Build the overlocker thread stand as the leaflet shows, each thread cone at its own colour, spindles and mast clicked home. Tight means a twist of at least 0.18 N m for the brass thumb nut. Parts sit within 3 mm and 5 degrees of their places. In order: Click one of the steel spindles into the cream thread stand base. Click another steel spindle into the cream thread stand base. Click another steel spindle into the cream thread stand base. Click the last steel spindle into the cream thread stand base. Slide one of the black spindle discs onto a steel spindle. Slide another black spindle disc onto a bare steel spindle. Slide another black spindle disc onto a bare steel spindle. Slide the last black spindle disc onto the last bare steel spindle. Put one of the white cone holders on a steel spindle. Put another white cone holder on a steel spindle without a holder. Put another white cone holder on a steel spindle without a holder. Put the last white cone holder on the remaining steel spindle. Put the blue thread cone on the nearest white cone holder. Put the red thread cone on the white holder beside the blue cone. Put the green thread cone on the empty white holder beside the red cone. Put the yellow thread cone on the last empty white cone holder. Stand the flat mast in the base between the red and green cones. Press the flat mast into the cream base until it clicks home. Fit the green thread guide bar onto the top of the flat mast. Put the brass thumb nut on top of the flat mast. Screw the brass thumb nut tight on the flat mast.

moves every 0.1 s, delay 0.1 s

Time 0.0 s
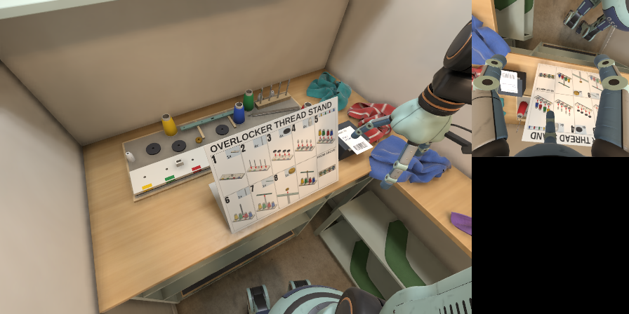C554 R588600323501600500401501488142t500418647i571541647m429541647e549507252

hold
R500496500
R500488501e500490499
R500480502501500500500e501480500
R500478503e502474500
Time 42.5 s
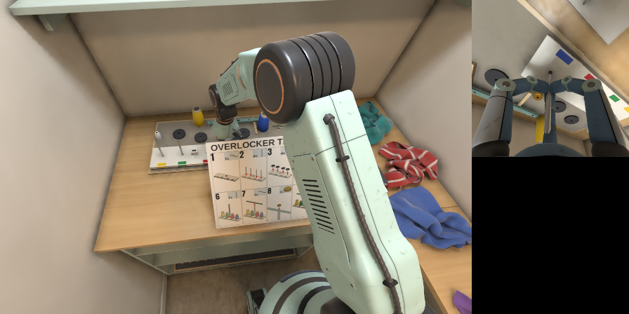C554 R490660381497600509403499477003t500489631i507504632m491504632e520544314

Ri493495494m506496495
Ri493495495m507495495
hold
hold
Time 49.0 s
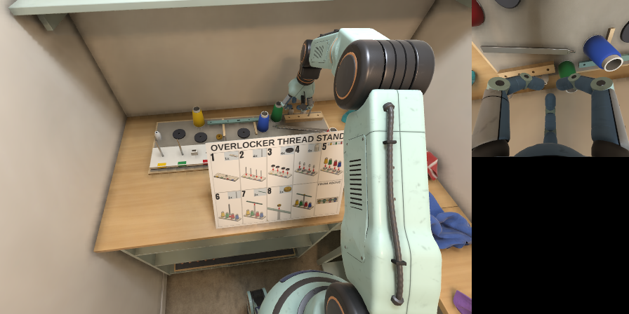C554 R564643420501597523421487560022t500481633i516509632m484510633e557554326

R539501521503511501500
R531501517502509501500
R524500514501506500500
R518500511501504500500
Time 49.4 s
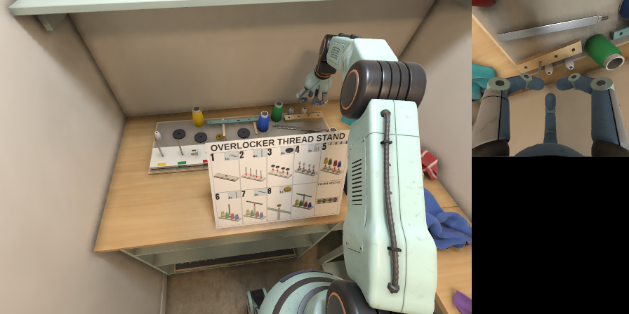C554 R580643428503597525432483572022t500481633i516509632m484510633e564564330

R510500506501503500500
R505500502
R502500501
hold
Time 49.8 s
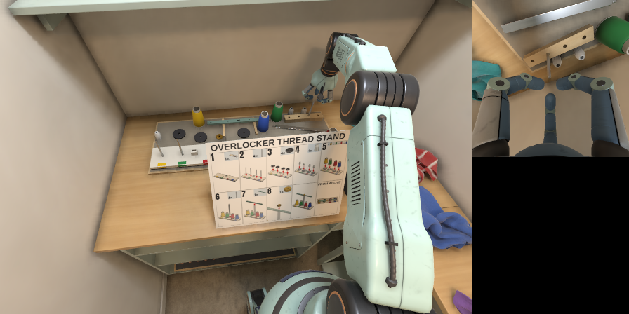C554 R584643431504597526435483574022t500481633i516509632m484510633e565568331

hold
hold
R500505500
R501512501
R501521501
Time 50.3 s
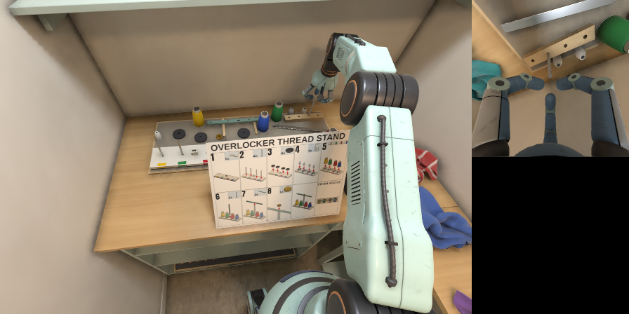C554 R584645431504596526435483574022t500481633i516509632m484510633e565569332

R501526500
R500528500
R500528500500500499500
R500525500
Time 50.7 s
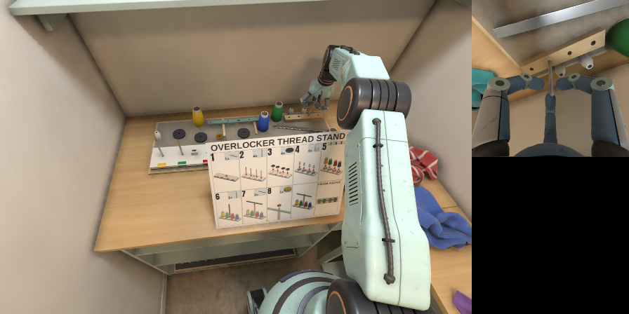C554 R585656431504597526435483574022t500481633i516509632m484510633e566574333

R500519500
R500511500
R500506500
hold
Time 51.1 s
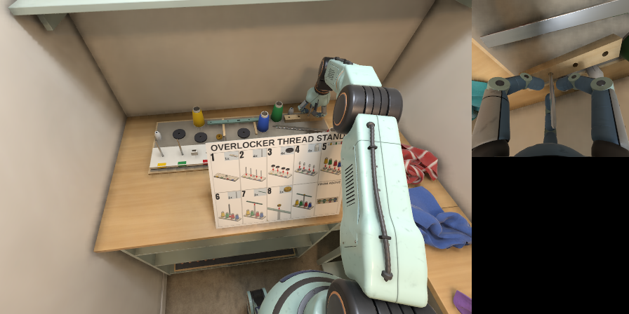C554 R585663431505596526435483574022t500481633i516509632m484510633e566577334

hold
hold
Rt500505500i496498500m504497500
hold
Rt500505500i496498500m504497500
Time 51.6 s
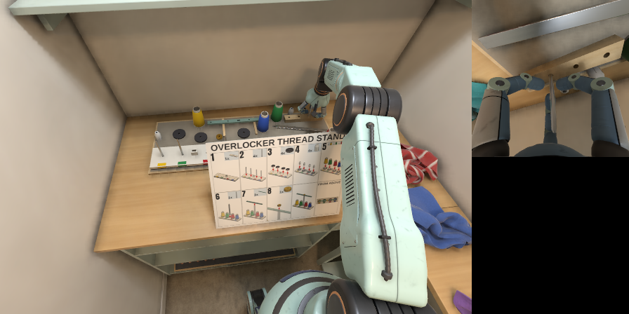C554 R585664431505596526435483574018t500483633i515509632m485508633e566577334

Rt500504500i496498500m505498500
Rt500504500i496498500m505498500
Rt500504500i496497500m505498500
Rt500504500i496497500m505497500
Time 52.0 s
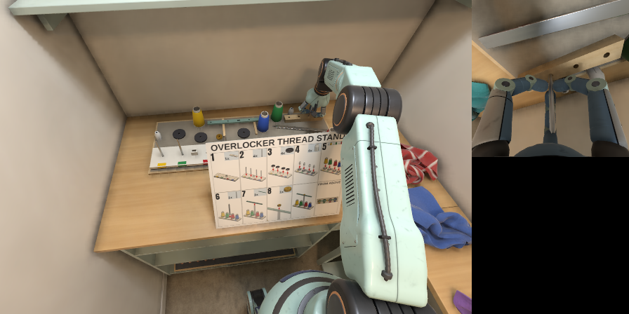C554 R585663431505596526435483574007t500489633i510506633m491506633e566577334

Rt500499500i500499500m504497500
Rt500501499i498498498m502498498
Rt500504497i494497495m505497495
Rt500506496i493497495m505497494
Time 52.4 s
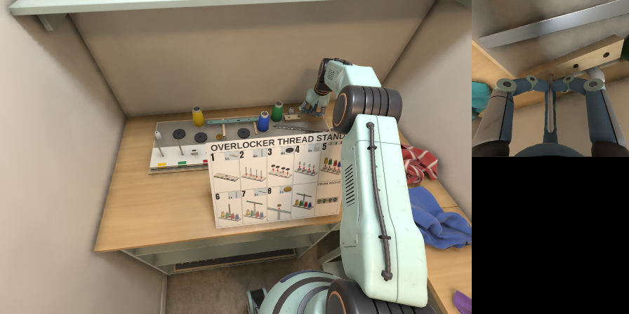C554 R585663431505596526435483574004t500489633i510505633m493504633e566577334

hold
Rm505498496
Ri494496496
hold
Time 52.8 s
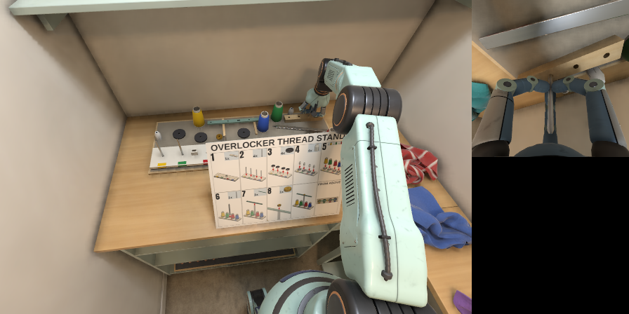C554 R585664431505597526435483574003t500490632i509506632m493504632e566577334

hold
R500494500
R499488500i494495495m506497496
R496479498
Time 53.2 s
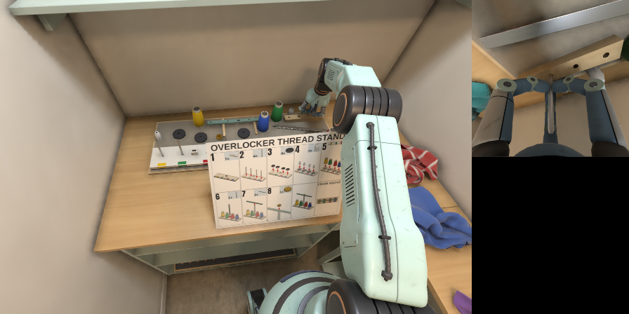C554 R585663431505597526435483574003t500490632i509506632m493504632e566576334

R490473496i493494495
R477474489499498500500t500506496i493494494
R464478482498496500500
R457484478498494500500m506497495
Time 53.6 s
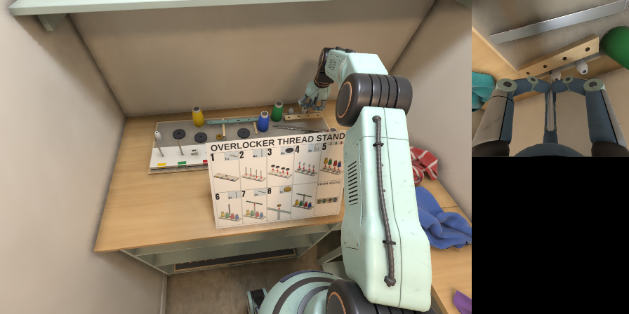C554 R577651428504597525433484573003t500490632i509505632m493504632e560562329

R455489477498493500500i492494494m507496495
R454489477498492499500
R454489477497492499500
R454489477497491500500m506497496
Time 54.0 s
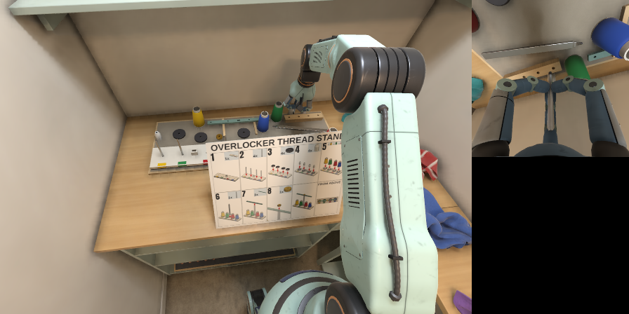C554 R557646418503597524425486565002t500490632i509505632m494504631e551549323

R455489478497491500500
R454489479496491500500
R454489479496490500500
R455488479497490500500
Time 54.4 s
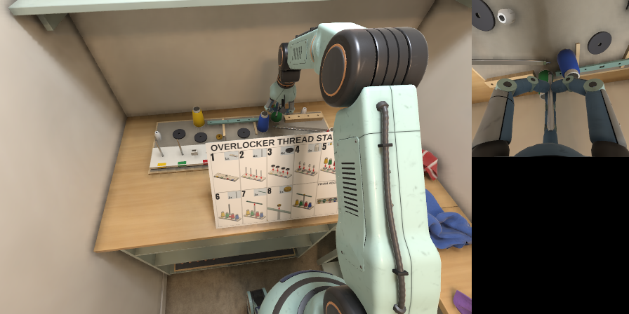C554 R537641408500598519417490555002t500490632i509505632m494504631e542542318

R455488478497490500500
R455489478497490500500
R454488478497490500500
R455488479497491500500
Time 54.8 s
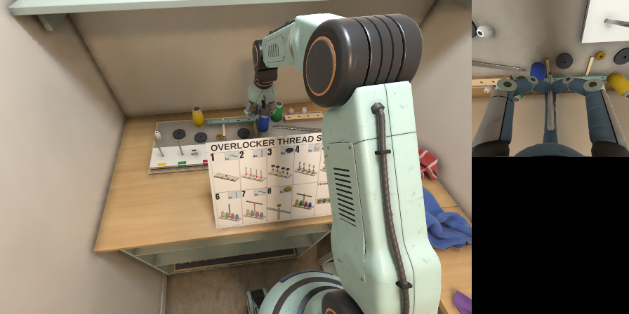C554 R516636398498599515410492542002t500490632i509505632m494504631e534537312

R453489478497491500500
R454492478497491500500i492493493
R453495478497491500500
R455505480497492500500
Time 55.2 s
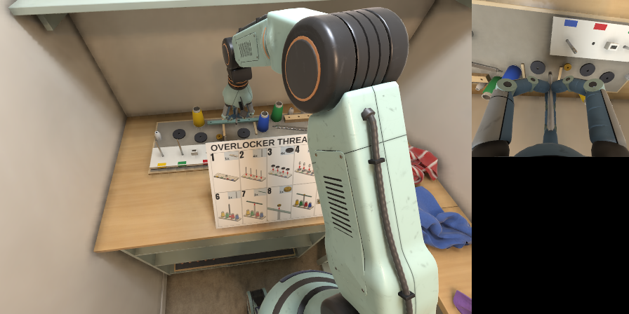C554 R496632389497599511405494529002t500490632i509505632m494504631e525535308

R459518482498493500500
R465531484498494500500
R473537488498495500500
R480537492
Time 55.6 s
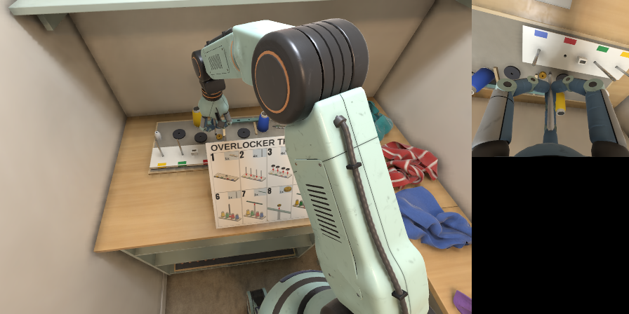C554 R479641381497600507402496520002t500490632i509505632m494504631e517541309

R485532494
R490525495
R493519496t500507495m505497497
R496510498
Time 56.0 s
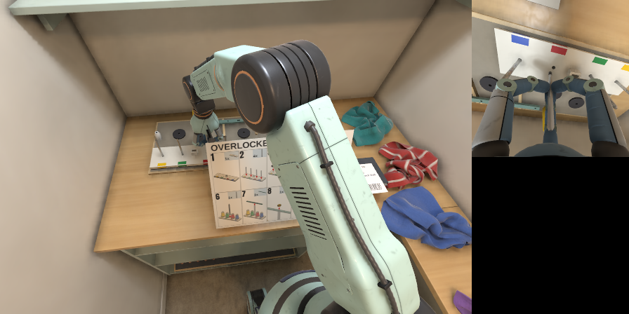C554 R473654379497600507402496518002t500490632i509505632m494504631e512547312

R498504500
hold
hold
hold
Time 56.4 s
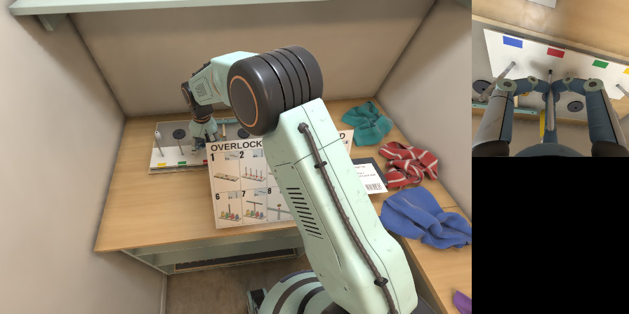C554 R472656378496600507402495518002t500490632i509505632m493504632e512548312

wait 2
R500502501
R500504501
R499505502
R499504502
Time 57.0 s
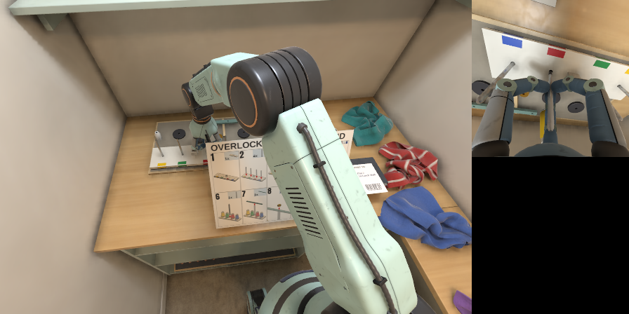C554 R472657379496600507402495518002t500490632i509505632m493504632e512548312

R499503501
R500503500
R500503500
R500503500i492492492
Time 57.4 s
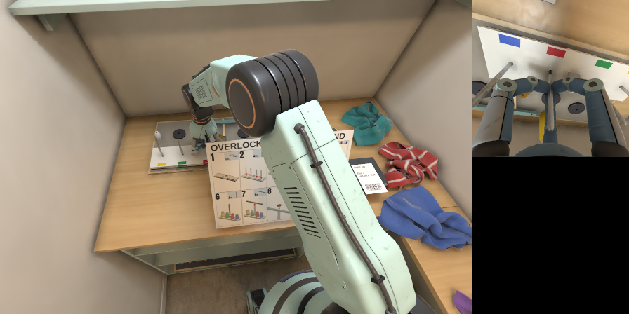C554 R471659379496600507402495518002t500490632i509505632m493504632e511550313

R500503500
R500504500
R500505500
R500505500
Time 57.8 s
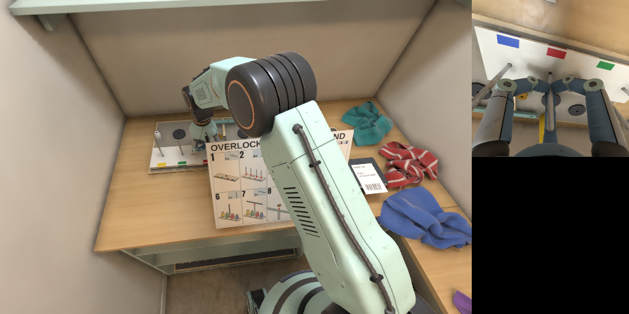C554 R471661379497600507402495518002t500490632i509505632m493504632e511551314

R500503500
Rm504498497
hold
R500500500
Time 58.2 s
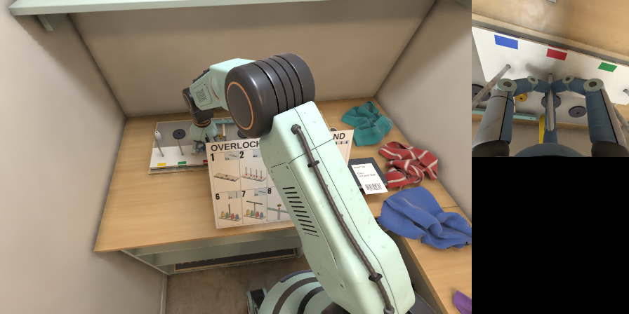C554 R471662379496600507402495518002t500490632i509505632m493504632e511551314

R500501500
R500503500
R500504500
R500506500
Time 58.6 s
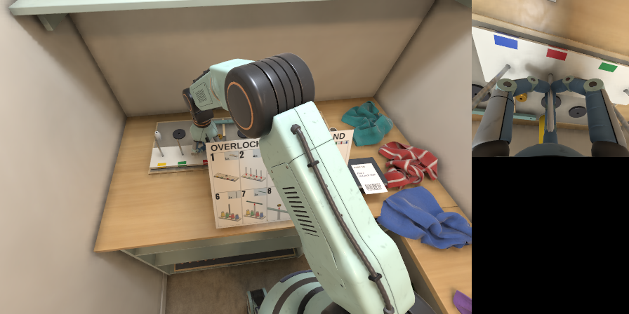C554 R471662379496600507402495518002t500490632i509505632m493504632e511551314

R500507500
R501508500
hold
R500508500
Ri493492495m504497499
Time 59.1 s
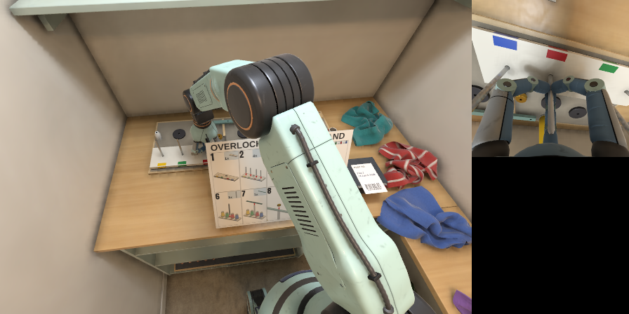C554 R471663380496600507402495518003t500491631i509505630m493504631e510552315

hold
hold
R500505501t500504498i494494496m503498498
R500503501t500501499i498498499m501499499
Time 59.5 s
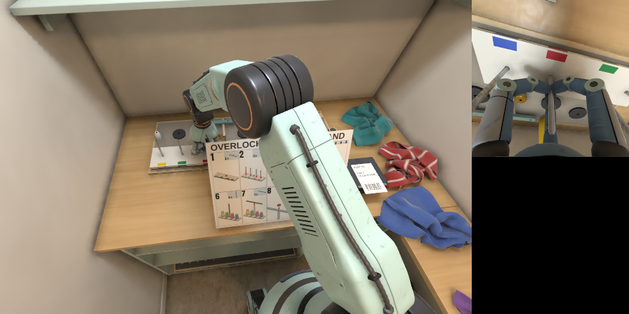C554 R471663379496600507402495518003t500491630i509505631m493504632e510552314

R500502501t500499500i501500500m499500500
R500500501t500497500i503502500m497502500
R501494501t500495500i504503500m495503500
R500487501t500492501i507504501m491505500
